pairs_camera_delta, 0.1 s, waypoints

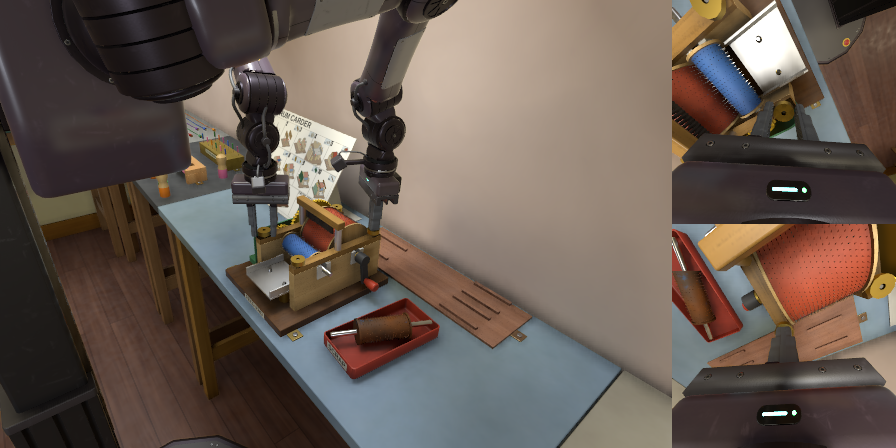R 83 0 883, -4 87 50, -27 -49 83, 0. L -154 13 870, -3 87 50, -100 -1 -5, 30. Base. Camera 1444, 4 -87 -49

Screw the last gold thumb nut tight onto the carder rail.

R: position x=-1 y=+9 z=+4 rotation rx=+0.1 ry=+0.1 rz=+0.0 grip=+1 | L: position x=+0 y=+0 z=-1 rotation rx=+0.0 ry=-0.2 rz=-0.1 grip=+6 | base forward=+0 left=+0 turn_left=+0.0
